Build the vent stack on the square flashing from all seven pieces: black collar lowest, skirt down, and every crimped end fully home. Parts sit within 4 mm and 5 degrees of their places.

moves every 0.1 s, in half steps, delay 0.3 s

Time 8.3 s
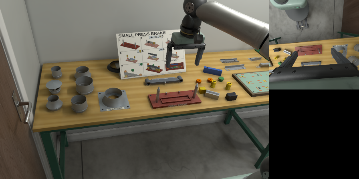C538 R553618441500600500402500478110e620581384

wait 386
B502500506
B506500517
B510500529
B513500540
B516499550
B520498559
B523498566
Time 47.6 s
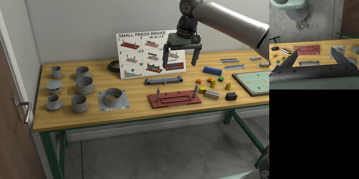C538 R547618439500600500404500472110e616581386

B524496570
B524494573
B525493575
B524492574
B523491571
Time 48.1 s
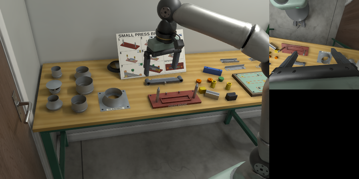C538 R529618427500600500412500452110e609581391

B520490567
B517490560
B514491551
B512492542
B509494532
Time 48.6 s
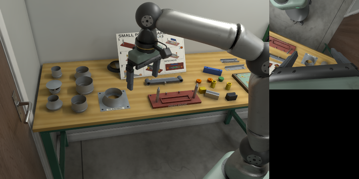C538 R512618407500600500431500428110e599581397

B505496520
B502498508
hold
hold
hold
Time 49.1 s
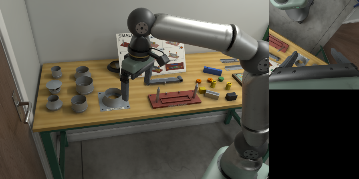C538 R508618398500600500441500420110e596581398

hold
hold
hold
hold
R500492500e500492500
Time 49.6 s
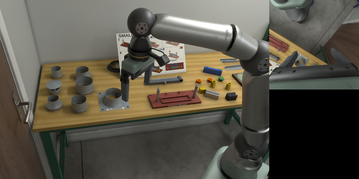C538 R508618398500600500440500420110e596581398

R500478500e500478500
R500462500e500466500
R500452500e498460500
R500450500e498460500
R500458500e500460500
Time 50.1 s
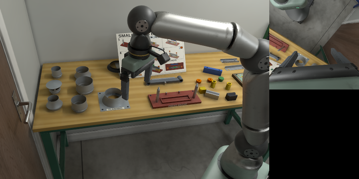C538 R508615398500600500440500420110e596577398

R500462500e500460500
R500468500e502460500
R500482500e504466500
hold
hold
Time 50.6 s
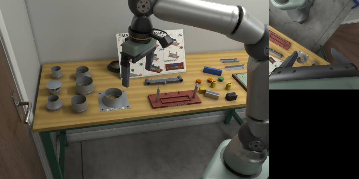C538 R508602398500600500440500420110e596566398

hold
hold
hold
hold
hold
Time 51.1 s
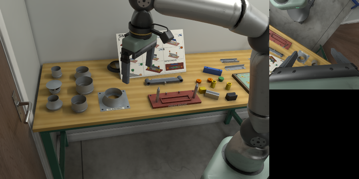C538 R508601398500600500440500420110e596564398

hold
hold
hold
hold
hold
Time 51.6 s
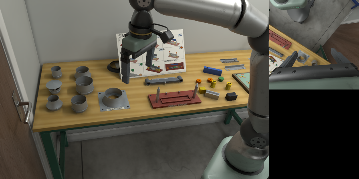C538 R508601398500600500440500420110e596564398

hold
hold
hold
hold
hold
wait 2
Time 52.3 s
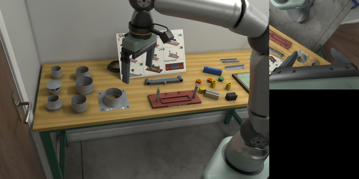C538 R508601398500600500440500420110e596564398

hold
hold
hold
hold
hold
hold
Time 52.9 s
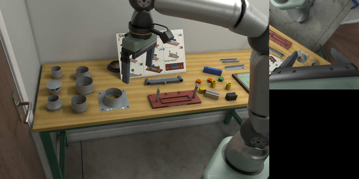C538 R508601398500600500440500420110e596564398

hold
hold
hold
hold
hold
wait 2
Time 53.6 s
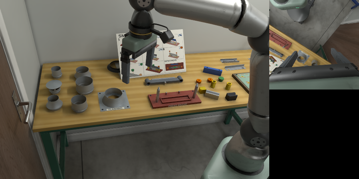C538 R508601398500600500440500420110e596564398

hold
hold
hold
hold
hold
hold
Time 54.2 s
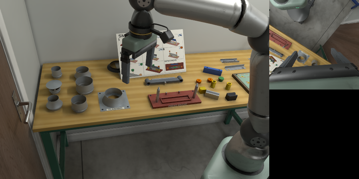C538 R508601398500600500440500420110e596564398

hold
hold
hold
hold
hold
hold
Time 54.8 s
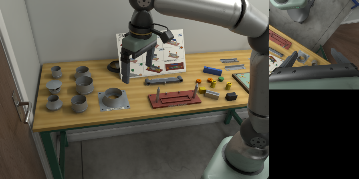C538 R508601398500600500440500420110e596564398

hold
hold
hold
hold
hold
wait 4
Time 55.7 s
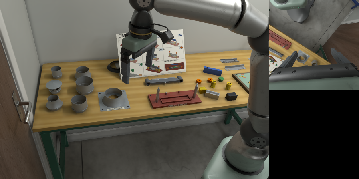C538 R508601398500600500440500420110e596564398

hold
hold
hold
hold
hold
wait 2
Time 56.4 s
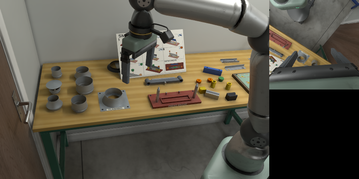C538 R508601398500600500440500420110e596564398

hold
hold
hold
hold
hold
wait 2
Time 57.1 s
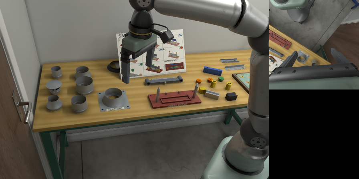C538 R508601398500600500440500420110e596564398

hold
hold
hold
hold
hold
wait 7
